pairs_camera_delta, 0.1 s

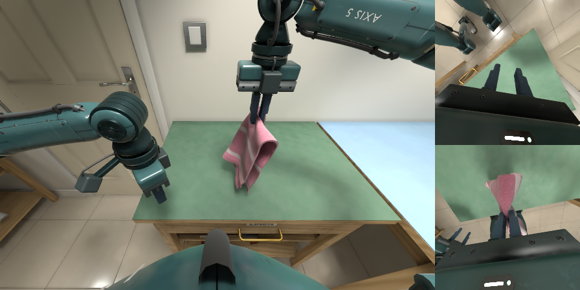R 96 -65 366, 0 76 65, 100 0 0, 9. L -145 114 368, 0 75 66, -62 -52 59, 32. Base. Head 0 41. Camera 593, 0 -75 -66

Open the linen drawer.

R: position x=+0 y=+0 z=+0 grip=-4 | base forward=-4 left=-3 turn_left=+0.0
